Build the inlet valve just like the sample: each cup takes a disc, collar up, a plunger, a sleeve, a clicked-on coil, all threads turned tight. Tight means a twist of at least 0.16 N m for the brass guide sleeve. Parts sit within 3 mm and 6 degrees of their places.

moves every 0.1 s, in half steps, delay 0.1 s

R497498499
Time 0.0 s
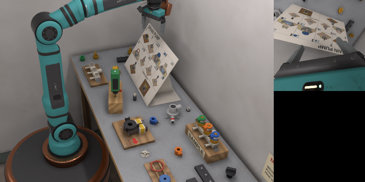C537 R520703648500600500426500567110

R500498489
R503498471500502500500
R511498442501506497500
R518498411503512497500
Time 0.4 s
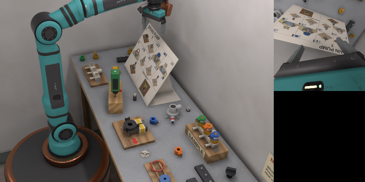C537 R520703645500600500426500567110

R525498384505522496500
R529498363504534494500
R534498353505544491500
R534498348504550490500
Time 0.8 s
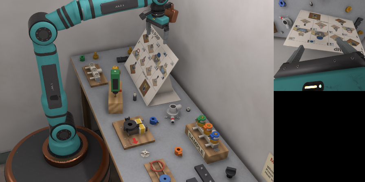C537 R525703626502600503436499577110

R535498346506554487500
R535496346506556487500
R536496343503556486500
R536496343501558487500
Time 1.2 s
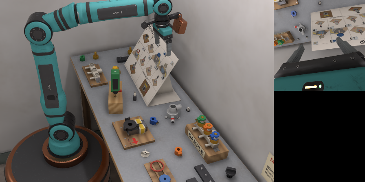C537 R531703600510599505464499593110

R536498343500558485500
R536498343500558485500
R536496341498558484500
R536496341496560484500
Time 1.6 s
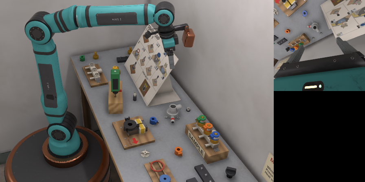C537 R538703573519598502497499600110

R536496341496560484500
R535498340494558485500
R535496340494556485500
R533496340493556488500
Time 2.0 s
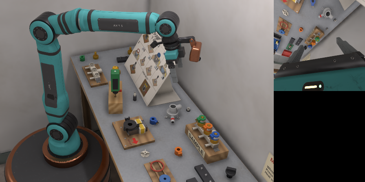C537 R544703546526596492531499595110

R533498340493552488500
R533496340492548490500
R529498353493540492500
R527496369493530494500
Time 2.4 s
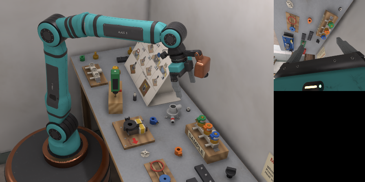C537 R550703519528594481558499582110

R520498395494520496500
R516498421
R509496451
R503496475
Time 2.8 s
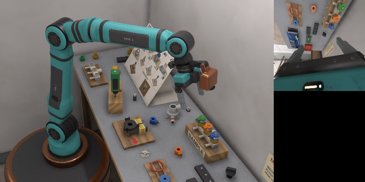C537 R554703502527593476567500575110

hold
hold
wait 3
R496496500
hold
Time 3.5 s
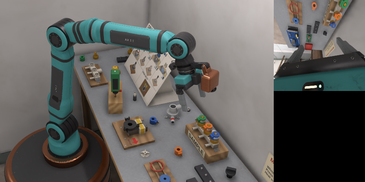C537 R554703500528593475567500575110

hold
R496496500
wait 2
R500508517
R505522535502502499460
R512542566503506501460
R515558591506510504460
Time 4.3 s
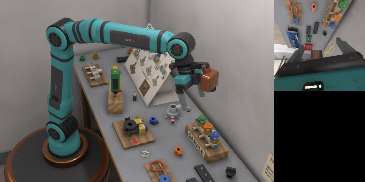C537 R555705502528593475567500574095

R519574613508516510460
R522582625512520513462
R523588633516524513500
R522588636518526512500
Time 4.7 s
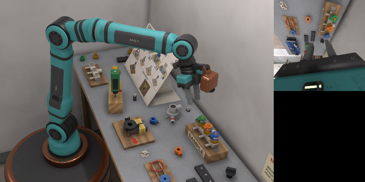C537 R558716519521595477573500569032

R520590636518528512500
R522590636519528514500
R522592636520528513500
R522592636522528513500
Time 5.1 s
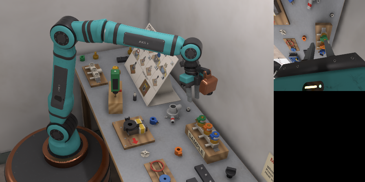C537 R563732543511598484583500556032

R518592637522526511500
R514592632521524509500
R509590619516518507500
R503580600512514504500
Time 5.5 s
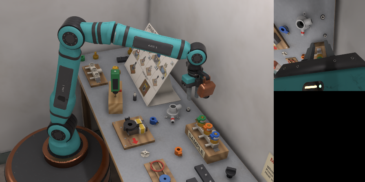C537 R566749566502600494591500542032

R500566575
R497548553
R497526529504500500500
hold
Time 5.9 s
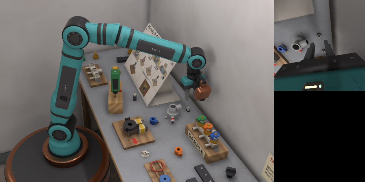C537 R567761580500600499593500536032

hold
R498498501
hold
hold
R495502493500500500496
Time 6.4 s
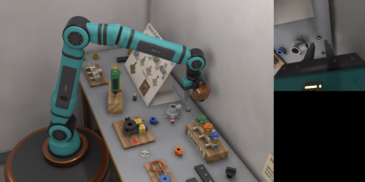C537 R567763582500600500593500537032

R495512487
R495546487
R496578491
R497580497
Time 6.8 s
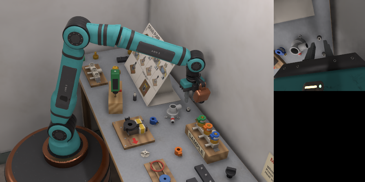C537 R567766581500600500593500537028

R497560499
R497530499499500498500
hold
hold
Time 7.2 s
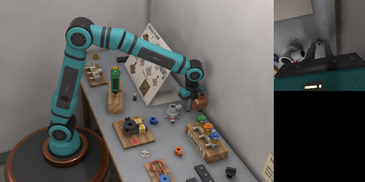C537 R567777580500600500593500537028

hold
R498496501500500500472
hold
hold
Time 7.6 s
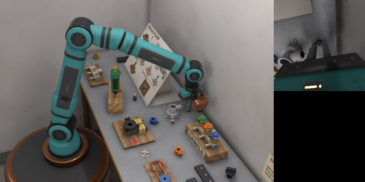C537 R567778580500600500593500537013

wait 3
R497478499
R496452500500502500500
R488414498500506500500
R480384497502512499500
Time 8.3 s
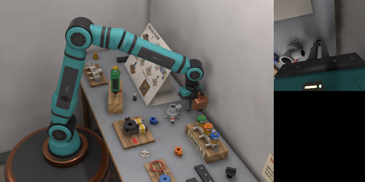C537 R567775580500600500593500536012

R468360496503520501500
R455346496504524500500
R437346499505524502500
R420352504505520502500
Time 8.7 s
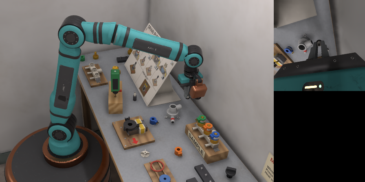C537 R562754580500600501596500527012

R395374512503510501500
R375400522503496501500
R357434536500478500500
R347464548498464501500
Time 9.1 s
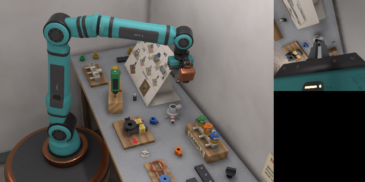C537 R547731581500600503598499520012

R346490562498456501500
R350506573498450501500
R357518585500448500500
R363524594500448500500
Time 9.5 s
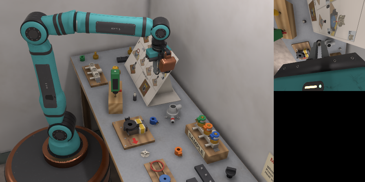C537 R521728591499600502591500542012

R369528602500450500500
R375532606500450500500
R378534609500448500500
R380536610500448500500
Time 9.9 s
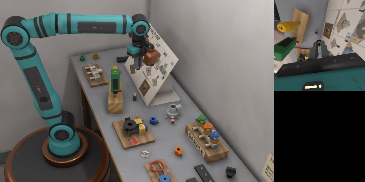C537 R498733608499600501574500567012

R382536610502450499500
R383538607502452499500
R388536601503454501500
R392536597503456501500
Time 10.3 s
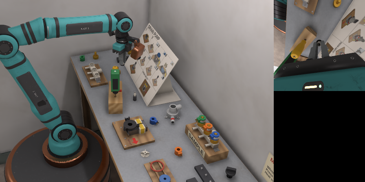C537 R476740629500600499547501588012

R395536594503458501500
R397538593502458499500
R397540593502460499500
R399546592503464501500
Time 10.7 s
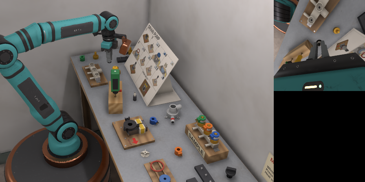C537 R460745643500600499527501596012

R401548591501468502500
R408552587501476502500
R417552578501482502500
R433546564503490501500
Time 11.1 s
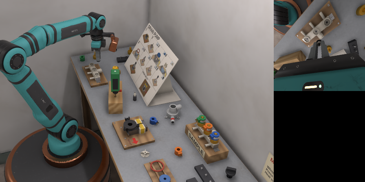C537 R444754658501600499507501600012

R450534546503494501500
R470520527
hold
hold
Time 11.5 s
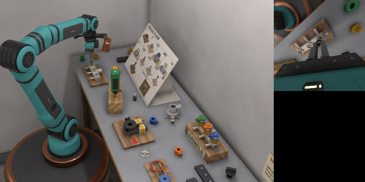C537 R434760667501600500502500600012

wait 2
R500498500
hold
R502498499
R502498499
hold
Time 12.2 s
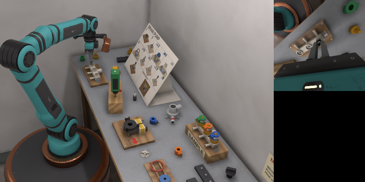C537 R434761667500600500502500600012

hold
hold
R498508501
R498516501
R498524501
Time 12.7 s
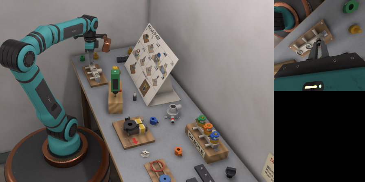C537 R434761667500600500502500600012

R499526498
R499524498
R499520498
hold
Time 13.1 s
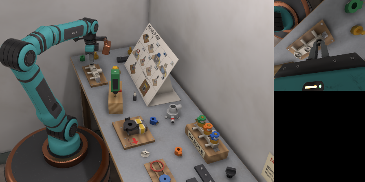C537 R434766668500600500502500600012

hold
hold
hold
hold
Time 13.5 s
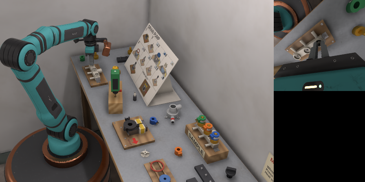C537 R434767668500600500502500600012

hold
R497498499
hold
hold
R499498498500500500512
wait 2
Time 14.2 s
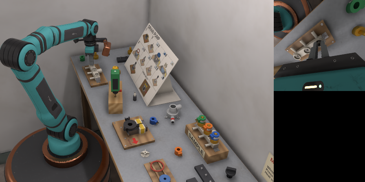C537 R434767668500600500502500600020

hold
hold
R499486498
R501466497
R522450478500500496500
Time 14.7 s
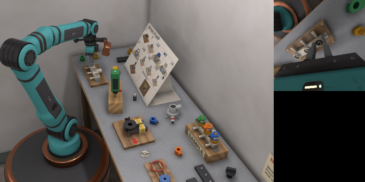C537 R434766668500600500502500600024

R550442452499498492504
R581442422500498489500
R600444406500496485500
R609450396500496483500
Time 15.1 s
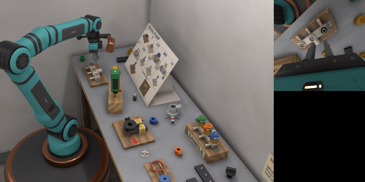C537 R443757659504600500501500600028

R611454395499496481500
R612456397500496483500
R611458400498496484500
R608460399497496482500
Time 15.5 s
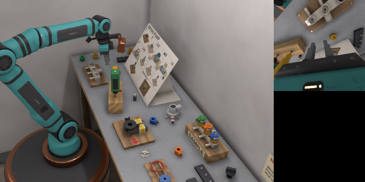C537 R462749642513599501499499600028

R608460399499496481500
R607460397499496481500
R607462395499496481500
R608464394499496481500
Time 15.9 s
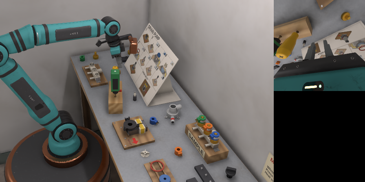C537 R480743625522597502496499600028

R611464391499498481500
R616468387498498479500
R619472383498496479500
R623478382500496478500
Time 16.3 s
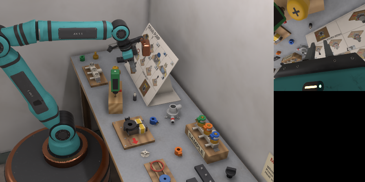C537 R499737607533594503494499600028

R626488385500496478500
R630498388500496478500
R632510393500494478500
R634522399500494478500
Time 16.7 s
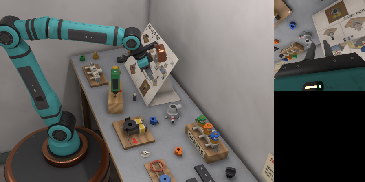C537 R521735588543590505491499600028

R637534406500492478500
R637544413500492478500
R637556423501490482500
R635568433502490484500
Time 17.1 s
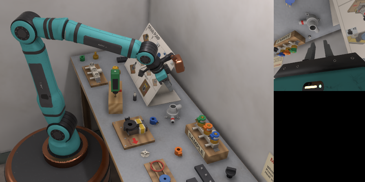C537 R544741573553584508486500599028

R631580441503492486500
R622592449501492487500
R604594458500494489500
R584590468
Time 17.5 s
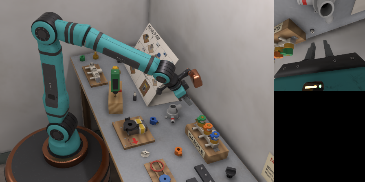C537 R566755563558580512480500598028

R560574478500498496500
R539556484
R520532492
hold
